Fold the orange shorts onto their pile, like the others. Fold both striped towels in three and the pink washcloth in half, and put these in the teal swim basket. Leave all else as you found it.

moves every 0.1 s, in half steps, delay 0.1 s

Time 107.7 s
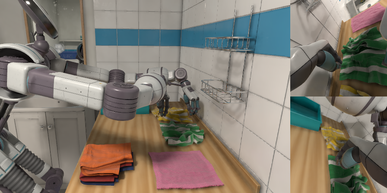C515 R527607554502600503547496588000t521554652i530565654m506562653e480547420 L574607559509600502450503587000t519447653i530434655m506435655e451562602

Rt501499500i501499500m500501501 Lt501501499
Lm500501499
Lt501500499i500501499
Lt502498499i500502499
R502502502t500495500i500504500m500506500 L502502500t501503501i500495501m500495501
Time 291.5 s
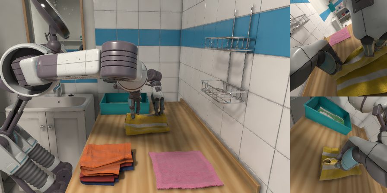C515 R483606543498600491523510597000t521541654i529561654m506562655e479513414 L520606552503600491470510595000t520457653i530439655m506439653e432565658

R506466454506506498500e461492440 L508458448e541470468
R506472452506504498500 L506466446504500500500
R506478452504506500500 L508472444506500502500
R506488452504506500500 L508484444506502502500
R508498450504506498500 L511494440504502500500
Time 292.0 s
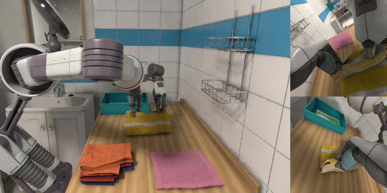C515 R485598532498600495528505596000t521541654i529561654m506562655e469512400 L522596539501600495470505595000t520457653i530439655m506439653e442559650

R508510448504506498500 L509508440504500500500
R506518448504506498500e456520448 L509514438506500500500
R506524450504506500500e458520452 L509520442
R506526454504506498500e462522460 L508524448504500500500
R506530460504506498500e465524466 L506534454504500502500
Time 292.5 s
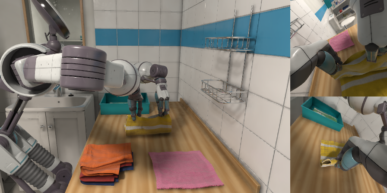C515 R486600520499600499533501595000t521541654i529561654m506562655e458517387 L524598524500600499471501596000t520457653i530439655m506439653e451558638

R506534464504504498500e467522469 L506540460506500502500
R506538466504504498500e471520475 L506548464
R505538468504504498500e473522477 L506546466504500500500
R503536470504504498500 L505544468504500500500
R503534470504502498500 L503542468504500500500e513508469
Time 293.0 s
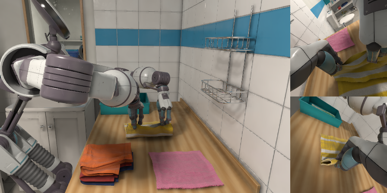C515 R488609511501600503536497593000t521541654i529561654m506562655e451522379 L525608514499600503471497596000t520457653i530439655m506439653e455561628

R503530472504502498500 L505538470504498500500
R503530474504504498500 L503534470504500500500
R501528476504504498500 L503534472506500500500
R501526476504504498500 L503528474504500500500
R501524478504502498500 L503526476504500500500
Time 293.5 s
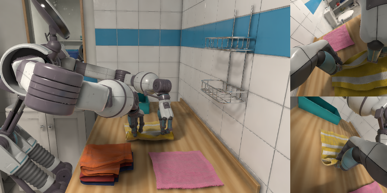C515 R489617504502600507539493592000t520541654i529561654m506562655e444527374 L526618507498600507471493595000t520457653i530439655m506439653e458564620

R503520480504502498500 L503524478
R503514486 L501518482502500500500
hold
R500502498
hold
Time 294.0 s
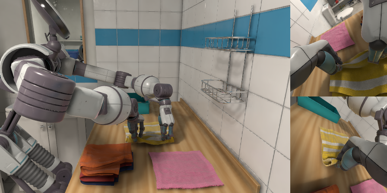C515 R489621500503600509540490591000t520541654i529561654m506562655e440529371 L527623502497600509471490595000t520457653i530439655m506439653e460566615

hold
R500500496500502500500
R502500492500504500500 L500500498
R503500488498504500500
R503500488498506500500 L500500496498500500500
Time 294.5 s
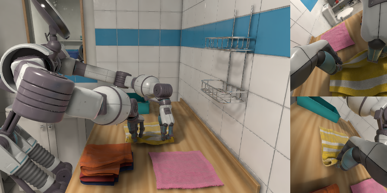C515 R489621500504600509541490591000t520541654i529561654m506562655e439530371 L527622502497600509471490595000t520457653i530439655m506439653e460566615

R503500486498506500500
R503500486498506500500 L500502496498500500500
R501500488498504500500 L500500496498500500500
R500500490498504500500
hold
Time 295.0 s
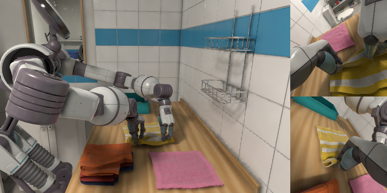C515 R490621496504600507545492589000t520541654i529561654m506562655e437530369 L527623501497600508471492595000t520457653i530439655m506439653e460566615

hold
hold
Li499518492m500505497
R500500498500500502500t503520493i501495498m500500498 L500500500498500500500t503484495i499505498m500496500
Rt501497498i501517502m500516500 Lt502506500i502485502m500483502
R500498498t501481500i501528501m500531502 Lt503522501i502472501m500470503
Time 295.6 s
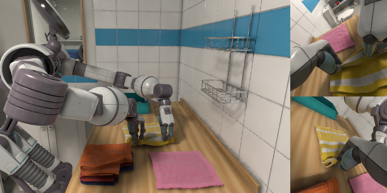C515 R490621496504600506546493589001t520541654i529562655m506563655e436530369 L527622501497600507471493595000t518456653i526437655m506438653e459567615

Rt500477500i500526500m500524500 L502498500t502525501i501472500m500476501
R500496500t500483500i500516499m500514499 L502496500500500498500t501517500i500484499m500486500
Rt500494500i500508499m500506499 Lt500505499i501492498m500493499
R500494500498498502500t500499500m500503500 L498496500i501496499
R498488502 L500490502498500500500
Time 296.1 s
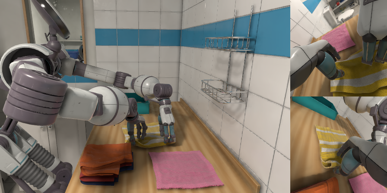C515 R490621495503600506546493589051t521521653i530592655m506593655e436530369 L527622501498600506471493595050t521478653i530408655m506408655e459567616

R500480504 L500480502
R498474504498500500500 L500472504498502500500
R498466504498498502500e502484502 L500466504498502500500e502480510
R498464508498498502500 L500464506496502500500
R500464510 L500464508
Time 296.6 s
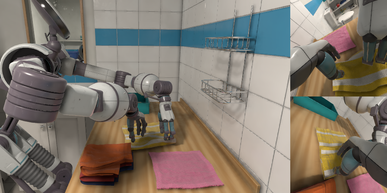C515 R489616496502600505545495589052t521521653i530594655m506594655e436528369 L527617502499600505472495596052t521478653i530406654m506406654e459565617

R500474510496498502500 L500474508498502500500
R499482512496496502500 L500480510498502498500
R497490518498494500500 L499490516
R495494526498492500500 L501494526498502500500
R492496534498490502500 L500498536
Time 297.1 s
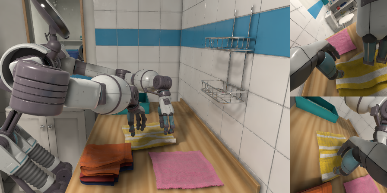C515 R489609499501600503542497591052t521521653i530594655m506594655e439525371 L527611504500600503473497596052t521478653i530406654m506406654e459562620

R490496540498488502500 L500498544498502500500
R488498544498488500500e543482530 L500498550498502500500
R488498546498490500500 L500496554498502500500e480498541
R488498548498490500500 L500498554498502500500e480498539
R488498548500490502500 L500498552498502500500e480498537
